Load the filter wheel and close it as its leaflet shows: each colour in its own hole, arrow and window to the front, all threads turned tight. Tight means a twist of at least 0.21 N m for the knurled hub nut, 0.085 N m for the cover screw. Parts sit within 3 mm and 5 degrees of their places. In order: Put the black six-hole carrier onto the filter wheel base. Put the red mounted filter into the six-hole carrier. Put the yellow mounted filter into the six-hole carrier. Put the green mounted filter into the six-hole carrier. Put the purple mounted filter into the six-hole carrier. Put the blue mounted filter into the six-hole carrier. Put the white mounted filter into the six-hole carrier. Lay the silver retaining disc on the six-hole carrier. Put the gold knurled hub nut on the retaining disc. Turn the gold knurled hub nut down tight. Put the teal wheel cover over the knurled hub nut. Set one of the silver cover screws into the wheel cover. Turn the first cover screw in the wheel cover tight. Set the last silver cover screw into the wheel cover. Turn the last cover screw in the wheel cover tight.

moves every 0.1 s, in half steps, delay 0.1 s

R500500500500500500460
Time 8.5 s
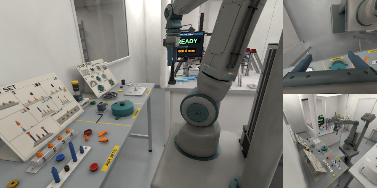C521 R542531436499600500461500408110e573461354

R492508503500502500460
R475522505500504500460
R454538510500506500468
R438552514500508500500
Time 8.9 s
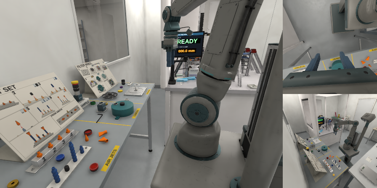C521 R537535437499600500459500409038e569461357

R425560516500510500500
R421562517500510500500
R421560517500510500500
R419560517502510500500
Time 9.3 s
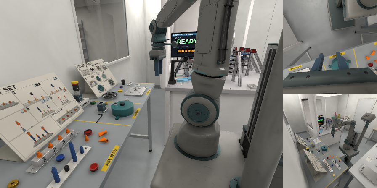C521 R523547440500600500453500412038e558459363

R417558517502512500500
R417556517500512502500
R415554518500510502500
R414552520500510500500
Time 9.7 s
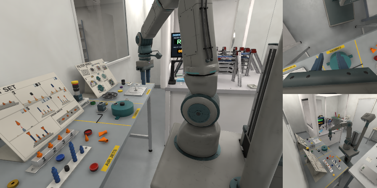C521 R505559443500600500445500416038e541460372

R413550518500510500500
R410546520502510502500
R408540520502510502500
R411532518502510500500
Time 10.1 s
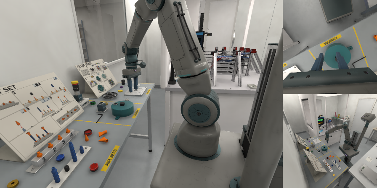C521 R486570447500600500439500421038e523466379

R423522516500508500500
R444510510500506502500
R469502508500504502500
hold
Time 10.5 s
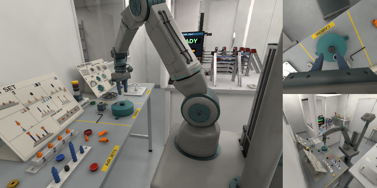C521 R472574450500600500435500424038e510472384

hold
hold
hold
hold
B500500496
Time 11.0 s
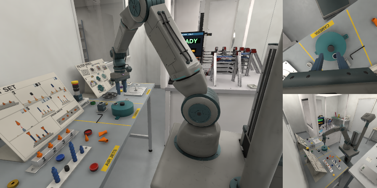C521 R471574450500600500435500424038e510473384

B501500489
B502500480
B503500472
B503500466
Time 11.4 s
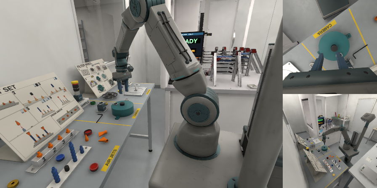C521 R474574454500600500432500427038e510473386

B504500459
R502500500 B505500453
B506500447
B506500442
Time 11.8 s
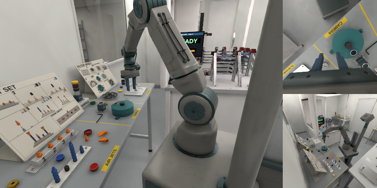C521 R486574466500600500423500436038e513473393

B506500436
R502500502 B507500431
B507499427
B508499423
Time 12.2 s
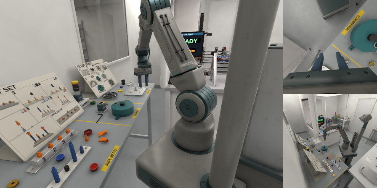C521 R507574481500600500412500452038e519473404

B508499420
B508499417
B508499416
B509499414
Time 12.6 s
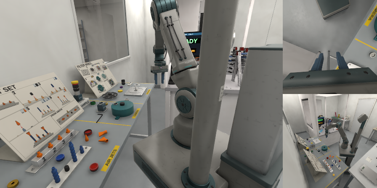C521 R536574493500600500403500474038e529473415

B509499414
B509499414
B508499416
B508499417
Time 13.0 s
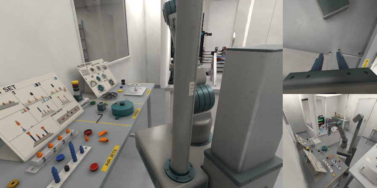C521 R569574498500600500400500500038e542473424

B508499419
B508499422
B508499426
B507499430
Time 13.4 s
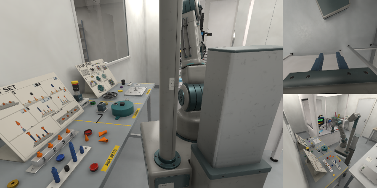C521 R600574495500600500403500523038e557473430

B506499435
B506499440
B506499445
B505499451
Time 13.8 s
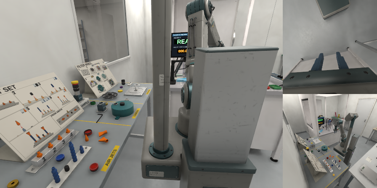C521 R624574487500600500409500542038e570473432

R498500500 B504500458
B503500465
B503500471
B502500478
